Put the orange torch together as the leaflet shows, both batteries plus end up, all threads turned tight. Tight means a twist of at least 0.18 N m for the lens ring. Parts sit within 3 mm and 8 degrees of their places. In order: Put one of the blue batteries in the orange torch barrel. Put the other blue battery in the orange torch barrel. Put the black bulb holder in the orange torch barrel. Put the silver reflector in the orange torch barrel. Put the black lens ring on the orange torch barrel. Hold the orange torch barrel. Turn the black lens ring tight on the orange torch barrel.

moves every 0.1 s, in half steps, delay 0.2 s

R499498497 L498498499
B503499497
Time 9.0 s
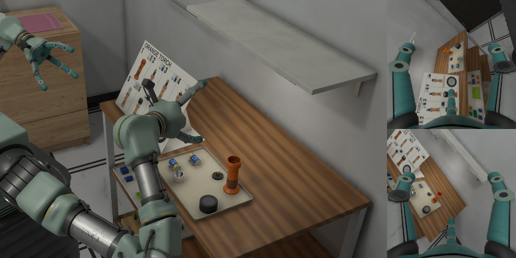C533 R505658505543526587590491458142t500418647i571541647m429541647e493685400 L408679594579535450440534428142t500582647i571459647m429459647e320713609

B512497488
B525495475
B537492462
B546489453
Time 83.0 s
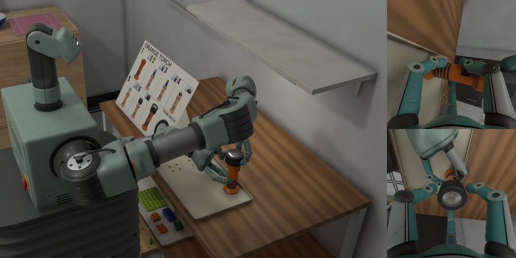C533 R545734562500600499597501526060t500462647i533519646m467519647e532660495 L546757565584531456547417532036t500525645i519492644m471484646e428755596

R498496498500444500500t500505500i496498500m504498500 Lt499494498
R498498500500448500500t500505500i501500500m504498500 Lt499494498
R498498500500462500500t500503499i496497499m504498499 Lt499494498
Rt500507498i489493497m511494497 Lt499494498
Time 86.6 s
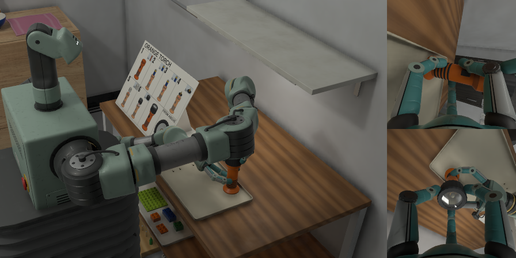C533 R546735562501600500445501583052t500468646i530518647m470517647e534670493 L546757565584531456547418532036t500525645i519492644m471484646e428755596

R498498498500652500500t500498500i502501500m498501500e500530502
R496498497500636500500t500497500i503502500m497502500
R498498498500562500500t500496500i503502500m497502500
R498498500500474500500t500493500i505503500m495503500
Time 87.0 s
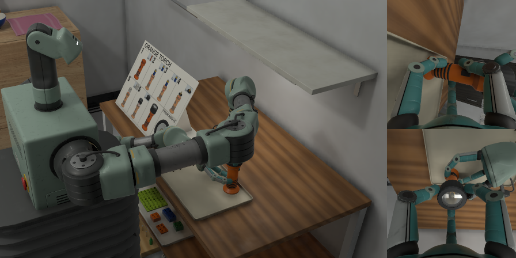C533 R546735562501600500518500598057t500465647i533518647m468518647e535673493 L546757565584531456547418532036t500525645i519492644m471484646e428755596

R498496500500400500500i503502500
R498496500500360500500
R496498499500344500500m499501500
R496498499500340500500
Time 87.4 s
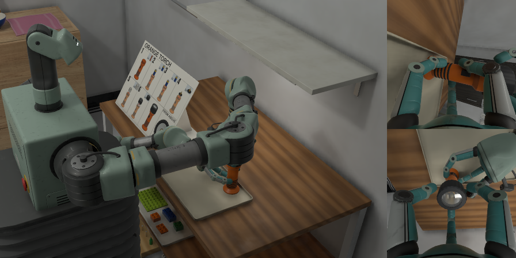C533 R546735562501600500494500600068t500458646i536521647m464520647e535672493 L546757565584531456547418532036t500525645i519492644m471484646e428755596

R498498500500338500500
R498498500500338500500
R498496498500338500500
R498496498500338498500
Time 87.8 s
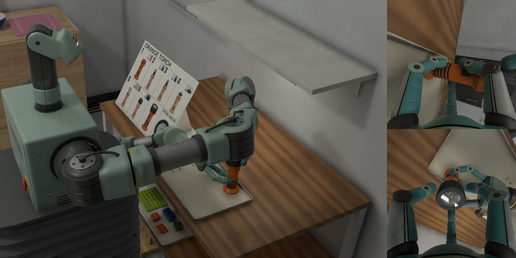C533 R545735563501600500422500563068t500458646i536521647m464521647e534669493 L546757565584531456547418532036t500525645i519492644m471484646e428755596

R498498498500338498500
R500498498500338498500
R500498498500338500500
R498498498500338500500
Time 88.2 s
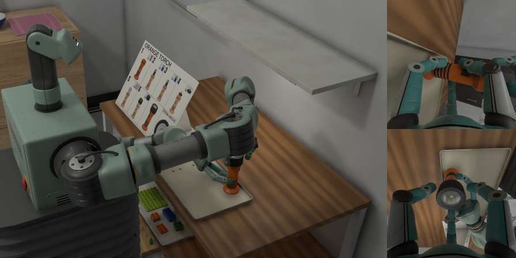C533 R545735563501600501401501484068t500458646i536521647m464521647e534666493 L546757565584531456547418532036t500525645i519492644m471484646e428755596

R498498498500338500500
R498498498500338500500
R498496500500338500500
R498496500500338500500
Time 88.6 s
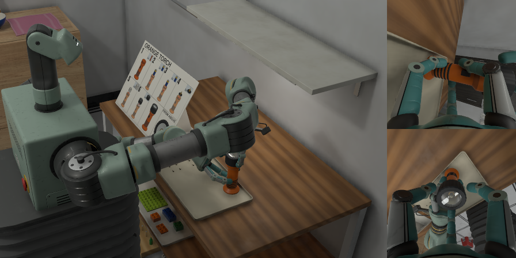C533 R545735562500600501445501416068t500458646i536521647m464521647e533664493 L546757565584531456547418532036t500525645i519492644m471484646e428755596

R498498500500338500500
R498498498500338500500
R498498498500338500500
R498496498500338500500
